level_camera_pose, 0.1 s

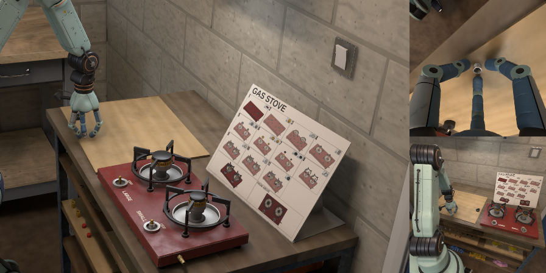R -329 960 1846, 0 100 0, 65 0 76, 27, tips 0 -21 147, 18 11 147, -19 11 147. Base. Camera 988, 3 46 89, 100 -7 0
R418740711500600500565500576027t500500500i500500500m500500500 B500500500

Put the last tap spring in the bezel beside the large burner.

R418740711500600500565500576020t500505500i496498500m505497500
